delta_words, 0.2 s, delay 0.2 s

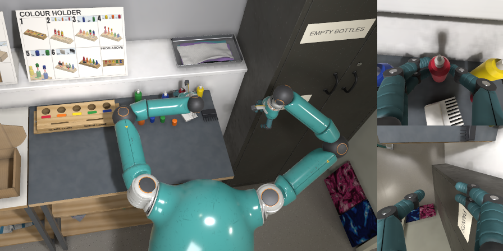R 444 1304 933, -6 97 25, -19 -25 95, 53, tips 0 -36 145, 12 34 147, -12 34 147. L 131 1466 1160, -18 65 74, 97 1 23, 27, tips 0 22 145, 12 -22 146, -12 -23 147. Base. Camera 1526, 9 83 55, 99 -11 0

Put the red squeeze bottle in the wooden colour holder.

R open 1t500501500i500500500m500500500 L up 44 near 2 close 15t500491497i500507498m500509498 B500500500
